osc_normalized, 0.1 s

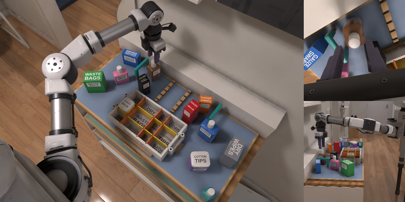R 818 176 165, 0 0 -100, -26 -97 0, 39. Base. Camera 319 -255 908, 38 34 -86, 64 -77 -3

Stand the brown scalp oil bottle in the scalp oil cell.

[0.000, 0.000, -0.048, 0.000, 0.000, 0.000, 0.30, 0.000, 0.000, 0.000]
